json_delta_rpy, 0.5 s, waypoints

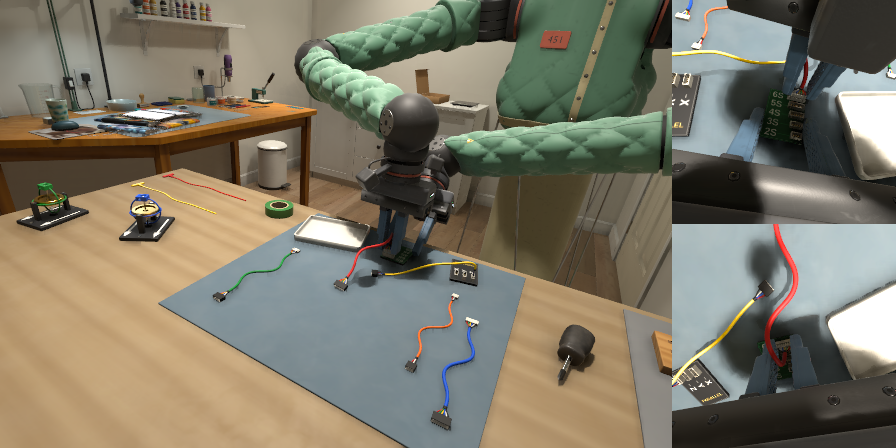R 807 -125 31, 3 -1 -100, 5 -100 1, 15. L 761 -118 15, 77 6 -64, 7 -100 0, 44. Camera 1342 119 338, -75 -50 -43, -58 81 6

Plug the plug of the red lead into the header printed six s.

{"right": {"position": {"x": -0.2, "y": 0.1, "z": -14.1}, "rotation": {"roll": 0.1, "pitch": -0.1, "yaw": 0.0}, "grip": 0.00}, "left": {"position": {"x": 0.6, "y": 0.4, "z": -4.4}, "rotation": {"roll": 0.0, "pitch": 0.3, "yaw": -0.2}, "grip": 0.31}}
